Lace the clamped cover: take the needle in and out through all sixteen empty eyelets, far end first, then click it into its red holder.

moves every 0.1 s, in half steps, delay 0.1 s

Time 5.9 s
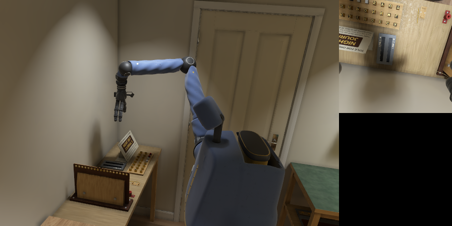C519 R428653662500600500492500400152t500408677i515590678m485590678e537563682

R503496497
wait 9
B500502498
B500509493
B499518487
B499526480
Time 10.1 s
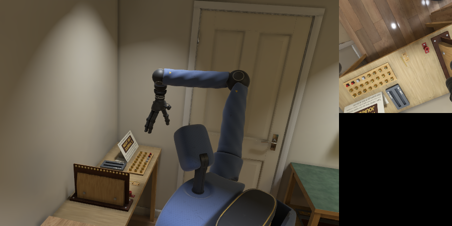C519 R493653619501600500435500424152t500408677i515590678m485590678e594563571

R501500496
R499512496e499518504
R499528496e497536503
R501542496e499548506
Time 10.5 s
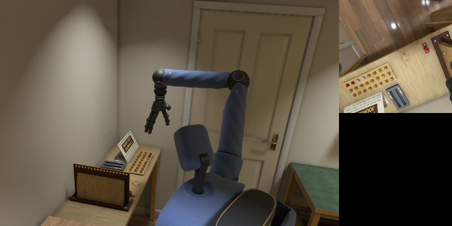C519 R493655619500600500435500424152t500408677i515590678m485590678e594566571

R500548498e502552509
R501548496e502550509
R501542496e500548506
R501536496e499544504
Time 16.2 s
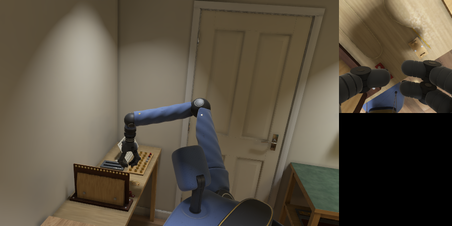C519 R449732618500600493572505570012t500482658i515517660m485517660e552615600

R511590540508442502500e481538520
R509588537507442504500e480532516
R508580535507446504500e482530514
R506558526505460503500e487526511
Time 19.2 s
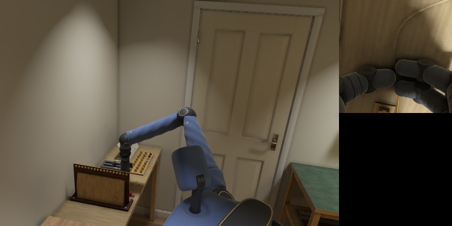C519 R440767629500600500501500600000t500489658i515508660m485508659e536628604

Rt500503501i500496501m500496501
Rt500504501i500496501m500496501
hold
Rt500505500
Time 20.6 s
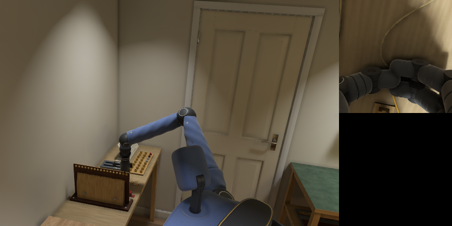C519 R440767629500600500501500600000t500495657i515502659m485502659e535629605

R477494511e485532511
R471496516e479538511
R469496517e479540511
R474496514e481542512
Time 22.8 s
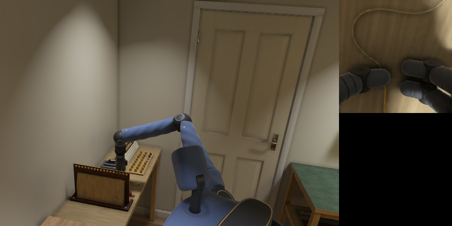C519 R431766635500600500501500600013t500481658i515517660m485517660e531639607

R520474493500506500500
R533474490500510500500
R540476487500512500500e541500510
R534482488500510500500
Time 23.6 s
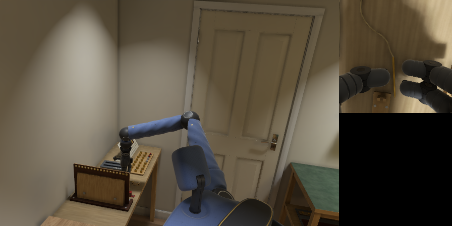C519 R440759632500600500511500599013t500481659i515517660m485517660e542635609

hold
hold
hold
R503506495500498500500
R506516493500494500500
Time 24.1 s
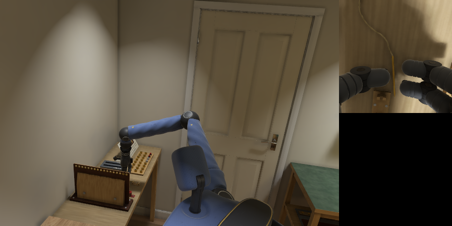C519 R441760632500600500511499599013t500481659i515517660m485517660e542636609

R510524494500492500500
R510526494500492500500
R507522496
R503514497500498500500
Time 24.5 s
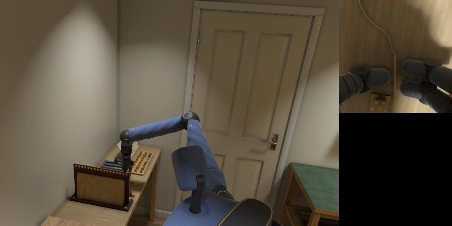C519 R442765631501600500506500600013t500481659i515517660m485517660e542637610

R502508499e500516506
R500504498e500516506
R500504498
hold
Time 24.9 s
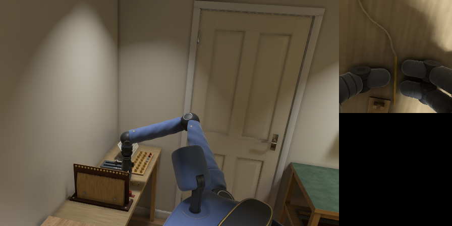C519 R443767631500600500505500600013t500482659i515517660m485517660e542639610

hold
Rt500505500i500495500m500495500
hold
Ri500495500
Rt500503500i500496500m500496500
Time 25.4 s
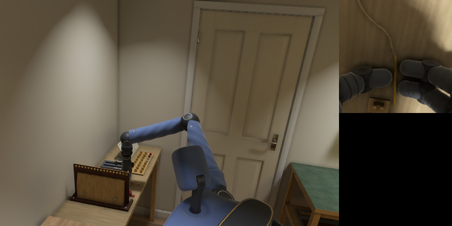C519 R442767631500600500505500600005t500486658i515513660m485513660e542639610

Rt500503501i500496501m500496501
Ri500496501m500496501
Rt500503501i500496501m500496501
Rt500500499i500499500m500499500
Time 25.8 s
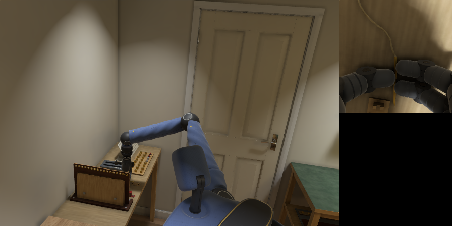C519 R442767631500600500505500600000t500489658i515509660m485509660e542639610

Rt500504497i500497498m500497498
Rt500507496i500495497m500495497
Rt500508496i500494497m500494497
hold
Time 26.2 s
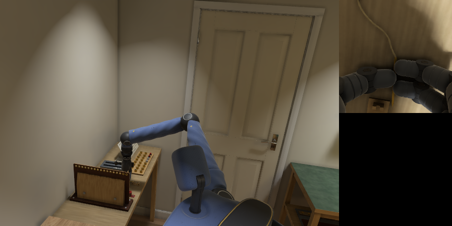C519 R442767631500600500505500600000t500490658i515508659m485508659e542639610

R501500496
R501496496
R501490496
R501482496
R499474496
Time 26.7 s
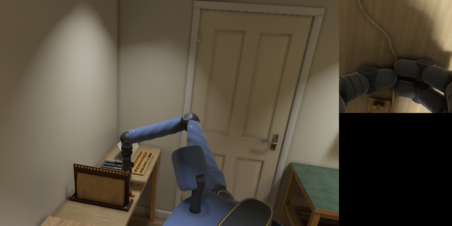C519 R443767631501600500505500600000t500490658i515508660m485508660e542638610

R495468495500504500500
R482458491498514500500
R465444485496528499500e473494491
R448432477494542499500e458488485
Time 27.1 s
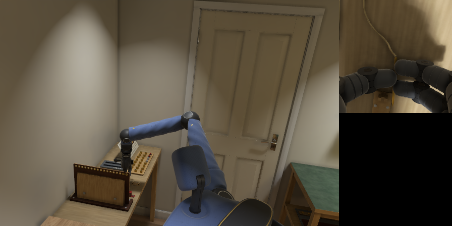C519 R440759630500600499513501599000t500490658i515508660m485508660e540635608

R433422471494554499500
R431418470494556499500e445506488
R437426472494552499500e453548507
R448438477494548499500e461570517
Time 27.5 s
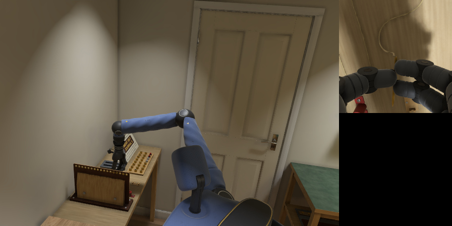C519 R426743625500600495549505587000t500490658i515508660m485508660e531636606

R467460484494532499500e472556514
R488484491
hold
hold
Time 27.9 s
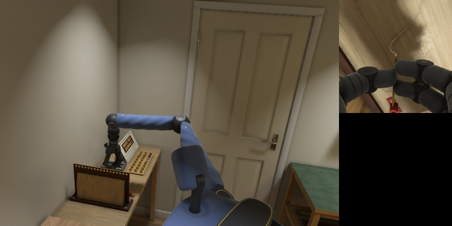C519 R420736622499600492565507576000t500490658i515508660m485508660e528642608

hold
hold
hold
R500496498
R501490496
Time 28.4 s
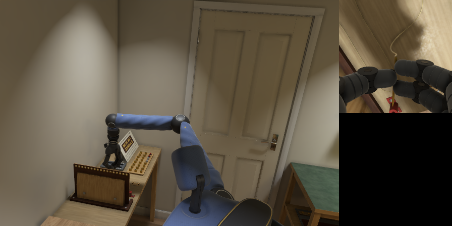C519 R420736622499600492565507576000t500490658i515508660m485508660e527642608

R501478496e500486502
R500464498e498470501
R500452498e498460501
R501444496e496456499
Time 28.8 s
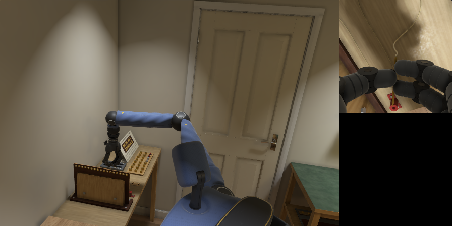C519 R420731622499600492565507576000t500490658i515508660m485508660e528638608

R501438496e497452497
R500446498e496458499
R500452498e496460501
R499452498e496460501
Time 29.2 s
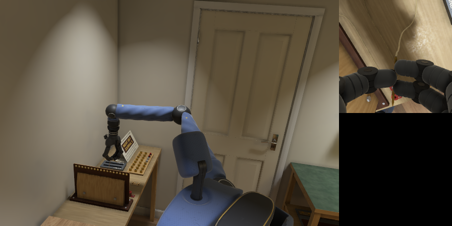C519 R420718622499600492565507576000t500490658i515508660m485508660e528624608

R499452496e496460501
R501454496e496462501
R501454496e496462501
R501454496e496462501
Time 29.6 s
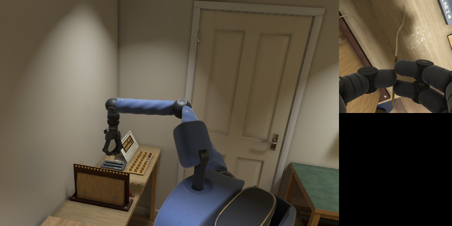C519 R420709622499600492565507576000t500490658i515508660m485508660e528617608

R499460496e496466501
R499472498e495476503
R500486498
hold
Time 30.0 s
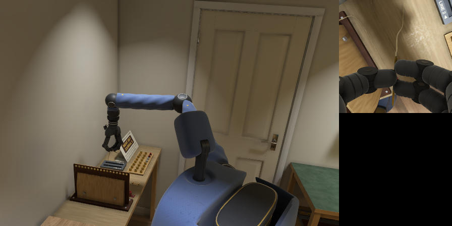C519 R420703622499600492565507576000t500490658i515508660m485508660e528608608

hold
hold
hold
R502496499
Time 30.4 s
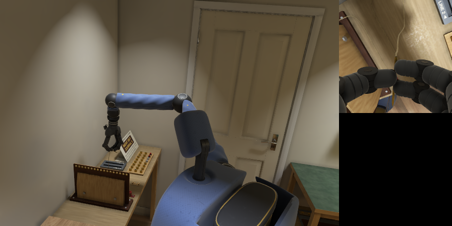C519 R420703622499600492565507576000t500490658i515508660m485508660e528609608

R506496501502502500500 B499501502
R509496504 B499501503
R509496504500502500500 B499500504
R512496509 B499501505
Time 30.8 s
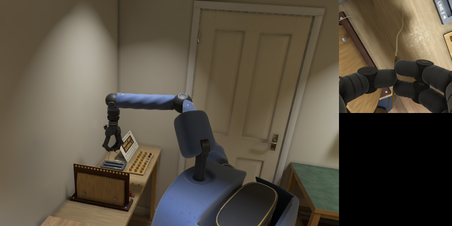C519 R420703622499600492565507576000t500490658i515508660m485508660e528608608

R516498512500502500500 B498501506
R517496513 B498501506
R521494514500504500500 B498501508
R523496516500504500500 B497502509
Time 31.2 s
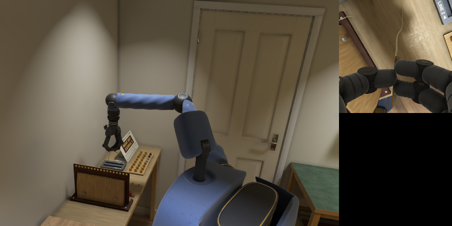C519 R420703622499600492565507576000t500490658i515508660m485508660e528608608

R522498518500504500500 B497502510
R526496521500504500500 B497502510
R529496524502504500500 B496502511
R533498527502504500500 B496502512
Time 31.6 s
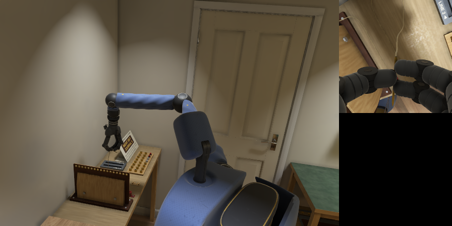C519 R420703622499600492565507576000t500490658i515508660m485508660e528608607

R534496527500506500500 B496502514
R536496530500506500500 B496502514
R536496530500506498500 B496502515
R539496532500506498500 B495503516
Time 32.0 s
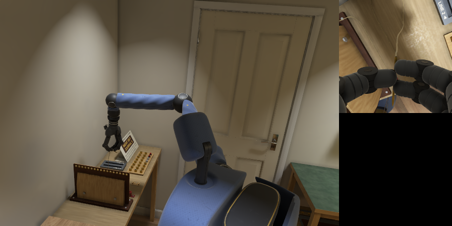C519 R420703622499600492565507576000t500490658i515508660m485508660e528608606

R541496535500506500500 B495503516
R547496536502506500500 B495503517
R548496539502508500500 B494503519
R548496541500508500500 B494503519
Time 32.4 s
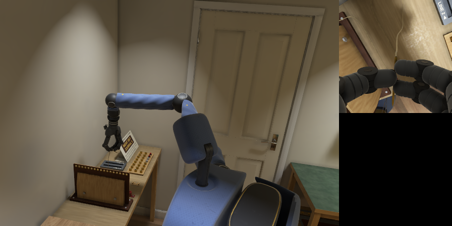C519 R420703622499600492565507576000t500490658i515508660m485508660e528607605

R548496541500508500500 B494503519
R549498543500508498500 B494504520
R551496544500508498500 B494504521
R553494544500508500500 B494504521
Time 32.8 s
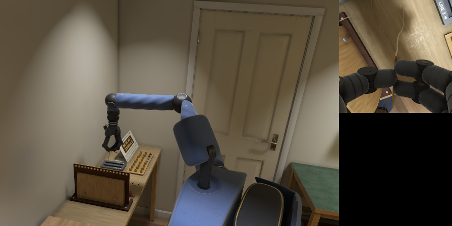C519 R419703622499600492565507576000t500490658i515508660m485508660e526607604

R557496545502508500500 B493503521
R558496547502508500500 B493503522
R560496550500510498500 B493504523
R558496549500510498500 B493504523
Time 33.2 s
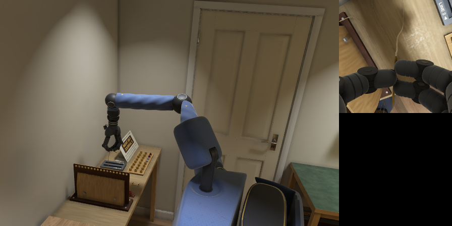C519 R420703622499600492565507576000t500490658i515508660m485508660e526608602

R558496549500508498500 B493504524
R559496552502508500500 B493504524
R561498552502510500500e541504510 B492504524
R563496553500510500500e541500508 B492504524
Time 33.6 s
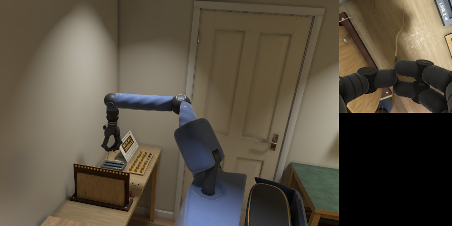C519 R419703622499600492564507576000t500490658i515508660m485508660e526608600

R563494553500510498500e540498506 B493504525
R563496553500510498500e539502508 B493504525
R561498554500510498500e541504508 B492504525
R566498558502510500500e543504511 B492505525
